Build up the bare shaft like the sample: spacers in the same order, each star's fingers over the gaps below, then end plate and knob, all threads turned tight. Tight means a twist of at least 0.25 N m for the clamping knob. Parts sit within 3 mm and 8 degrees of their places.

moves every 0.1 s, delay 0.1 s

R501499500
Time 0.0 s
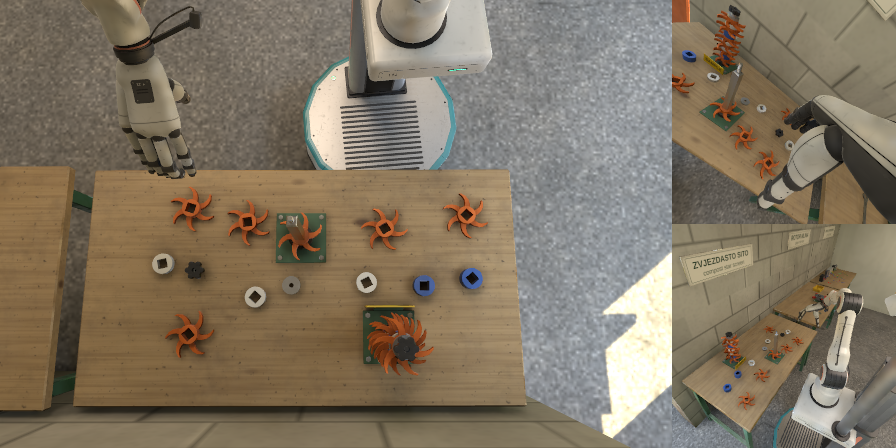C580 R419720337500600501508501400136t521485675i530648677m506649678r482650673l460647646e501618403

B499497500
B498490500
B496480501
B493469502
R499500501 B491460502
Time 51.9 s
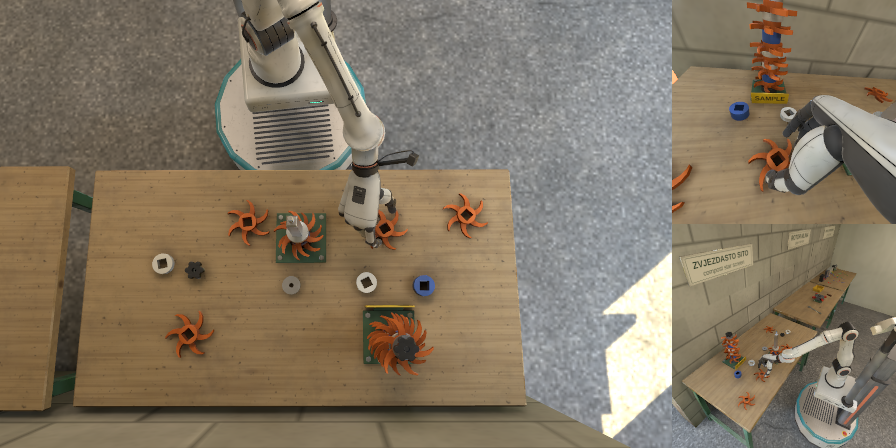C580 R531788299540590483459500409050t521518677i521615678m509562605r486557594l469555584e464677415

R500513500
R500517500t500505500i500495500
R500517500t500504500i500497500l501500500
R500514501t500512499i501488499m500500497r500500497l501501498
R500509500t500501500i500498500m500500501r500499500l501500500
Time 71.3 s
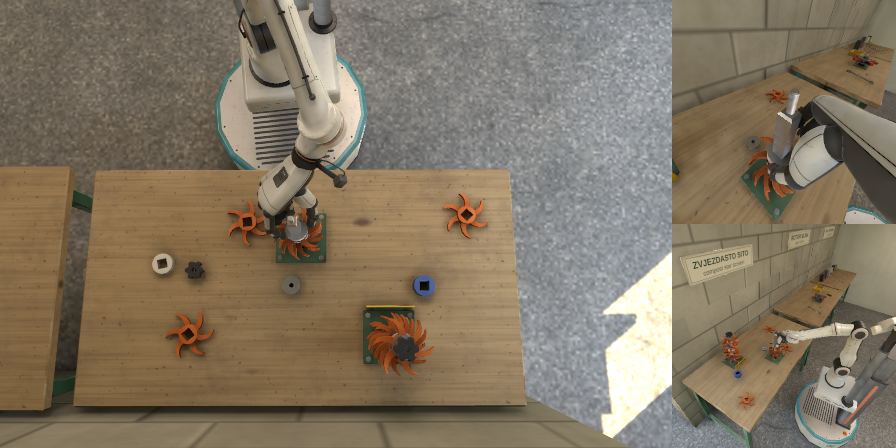C580 R474763293516590459408498460035t523529677i522606678m509564589r486561579l469559573e454675428

Rt499490500i500509500m500499508r500497508l501497507
R499491502i500504500m500500509r500498506l502496506
R498481505m499499508l501498506
R493472516m499499507r500500503l501499504
R486469527500501499500r500500503
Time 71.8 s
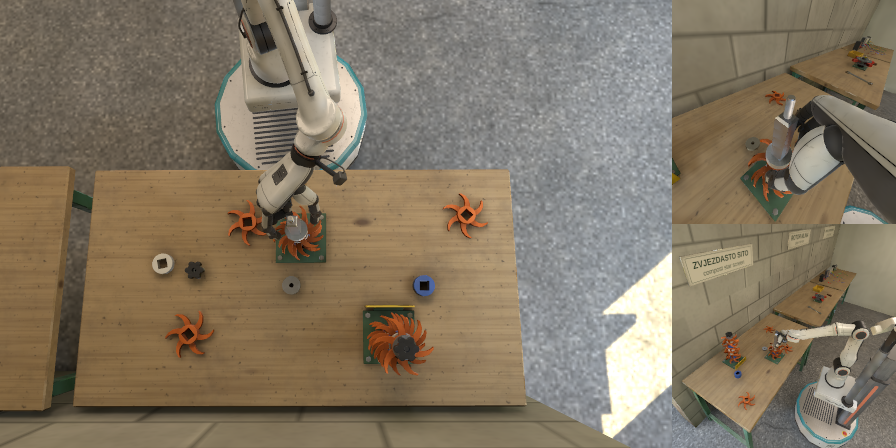C580 R474758295516590459408498460050t522517677i522615678m509562603r486558587l469556581e452675433

R473475524r500500503l501500502
R461487512500501500500r500500503
R454500496500502500500r500500503l500500501
R454509484500503500500
R454516477r500499502
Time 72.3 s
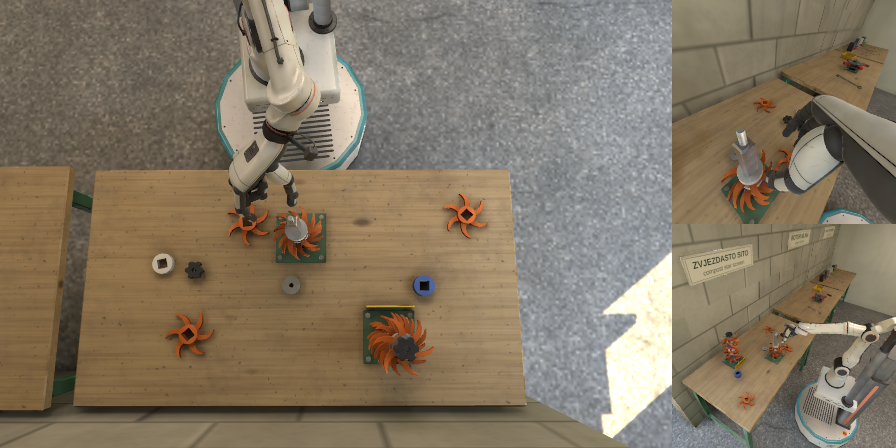C580 R456750301517589458408499462050t522517677i522615678m508562605r486558592l470555584e450676442

R456517475500503501500
R458516473499503501500r500500501
R459516469499503501500
R462517466499504500500
R465517464499504500500
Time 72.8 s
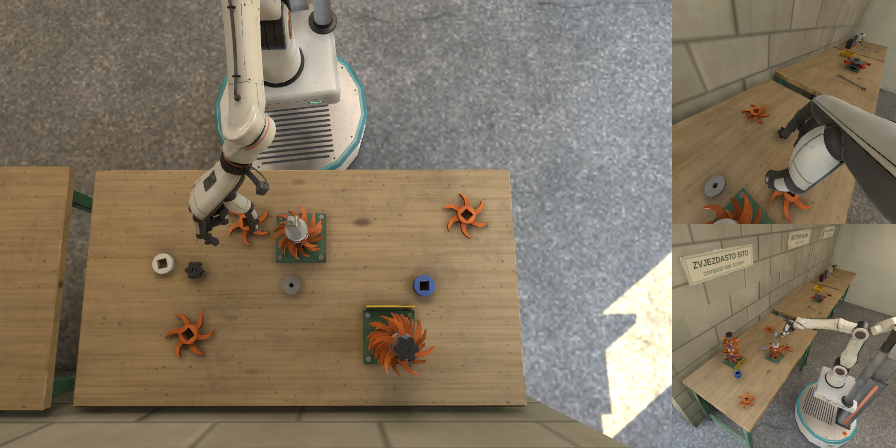C580 R435758287516589458406500465050t522517677i522615678m508562605r486557594l469555585e453675430

R468517461498504501500
R470517459498503501500
R473517458498503501500
R474516457
R476516456
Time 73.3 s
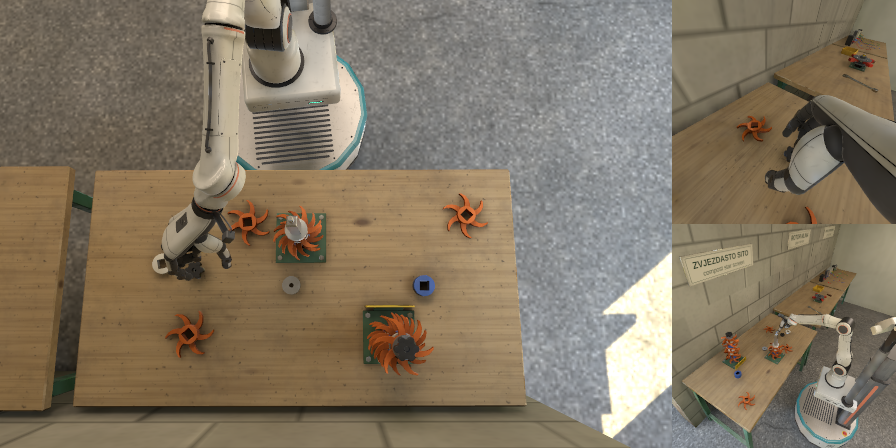C580 R416769264514589457405500470050t522517677i522615678m508562605r486557594l469555585e449680401

R477516455499501500500
R479516454
R480516453
R481518455498500501500
R483520458497500500500
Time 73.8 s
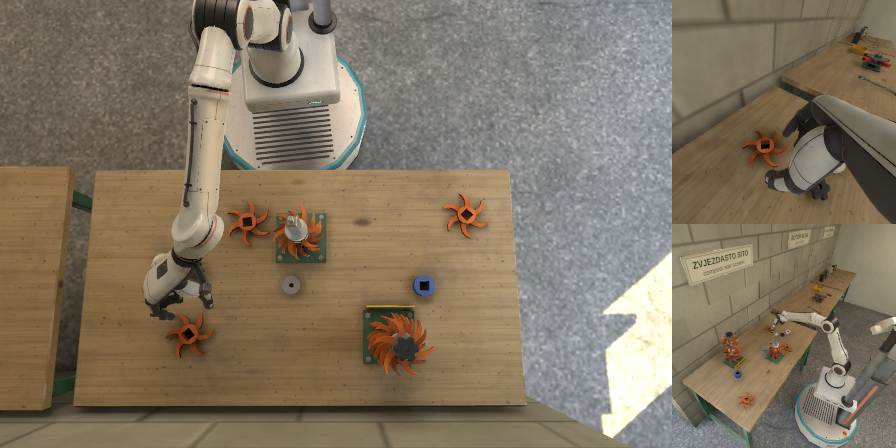C580 R406777241514589457404501471050t522517677i522615678m508562605r486557594l469555585e444691381

R487522469
R493521484
R498513494
R500505499
hold
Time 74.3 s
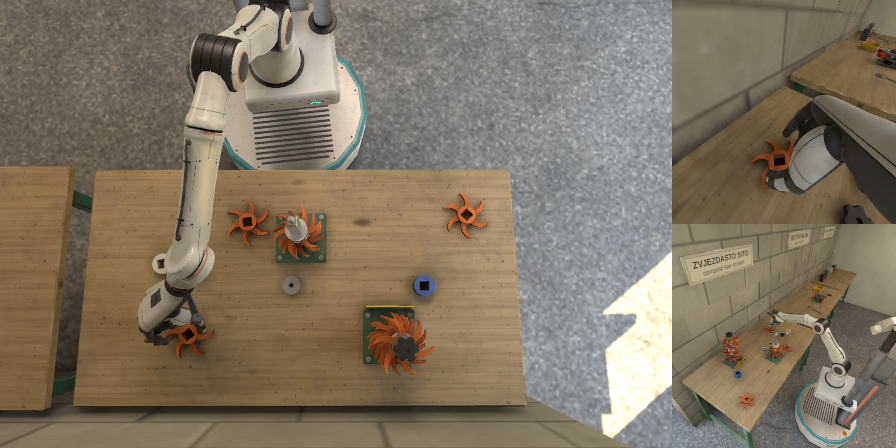C580 R400788228515589456405501470050t522517677i522615678m508562605r486557594l470555585e441702368

hold
hold
hold
R500506501t500505500i500496500
R500514501i500495500
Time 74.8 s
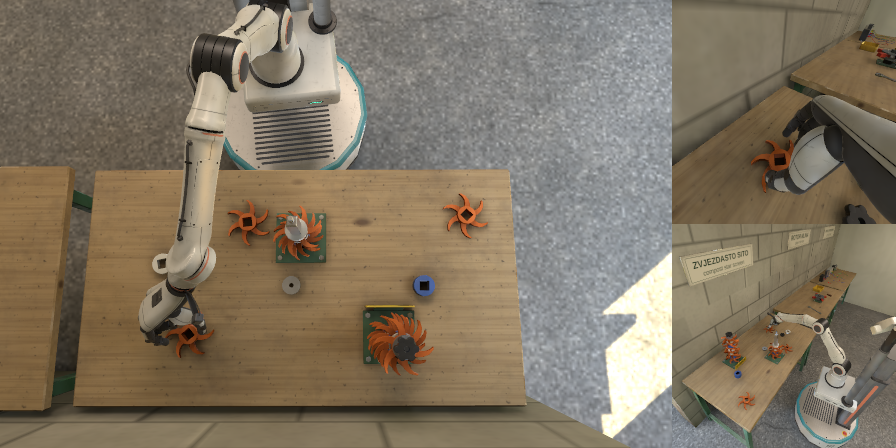C580 R400788228514588455404500470050t522517677i522615678m508562605r486557594l470555585e441702368

R500519501t499505500i499495500
R500519502i500497500
R500515502t500512499i501488499m501500497r500500497l501501498
R500510501t500501500i500498500m501500500r499500500l501500500
Rt500499500i499502500m500500501r500500501
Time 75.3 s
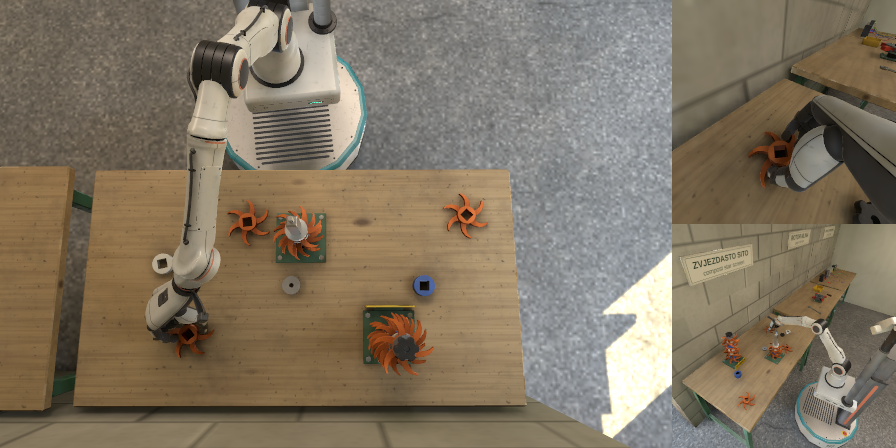C580 R400798228514588455404500470033t521528676i522603678m509562603r486557593l470556583e440705366

Ri499506500l500500501
R500499501
hold
Rt500504500i500497500
Rt500510500i500491500
R500500501t500513500i500488500
